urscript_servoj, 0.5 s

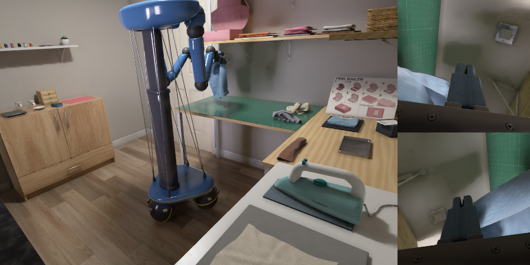R joints -18 2 138 -16 -80 -79, 545 -121 1205, 88 1 -47, -47 -1 -88, 3. L joints -17 1 139 -16 -80 -78, 542 137 1205, 88 1 -47, 47 1 88, 2. Torso joints 786. Base. Camera -1194 -1333 1380, 69 62 -36, 65 -76 -6
servoj([-0.3223, 0.0419, 2.4118, -0.2740, -1.4023, -1.3749]) # right
rq_move(246) # right
servoj([-0.3007, 0.0257, 2.4257, -0.2778, -1.3930, -1.3683]) # left
rq_move(250) # left
set_torso([0.786])
set_base([0.000, 0.000, 0.0000])

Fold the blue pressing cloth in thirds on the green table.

servoj([-0.3132, 0.0396, 2.4129, -0.2661, -1.3996, -1.3782]) # right
rq_move(239) # right
servoj([-0.3096, 0.0281, 2.4232, -0.2876, -1.3939, -1.3645]) # left
rq_move(255) # left
set_base([-0.002, 0.064, 0.0015])
